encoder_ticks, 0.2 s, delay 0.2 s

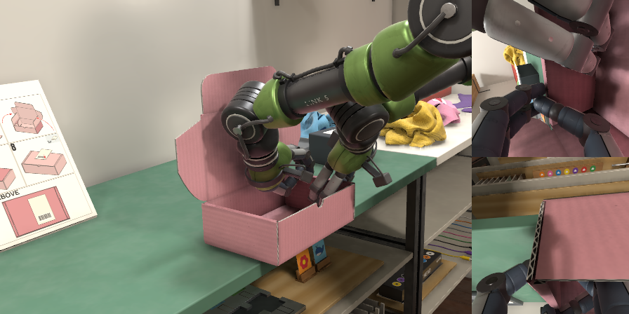R joints -47 7 66 -44 -101 -18, 446 -36 849, 48 -17 -86, 23 97 -7, 4, tips 0 -8 142, 12 14 146, -12 13 146. L joints -11 12 61 29 -64 -103, 498 -39 889, -10 -91 -41, 26 37 -89, 0, tips 0 -9 135, 12 -13 148, -12 -12 147. Torso joints 798. Base. Camera 112 851 1189, 49 -83 -26, -87 -49 -6
1519,2130,2796,1550,894,1847,4,0,-8,142,12,14,146,-12,13,146,1920,2183,2739,2373,1319,871,0,0,-9,135,12,-13,148,-12,-12,147,798,0,0,2048

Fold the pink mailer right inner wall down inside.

1520,2131,2797,1550,893,1845,0,0,5,136,12,1,141,-12,-4,138,1915,2179,2738,2365,1316,877,42,0,46,150,12,-16,147,-12,-17,146,796,0,0,2048
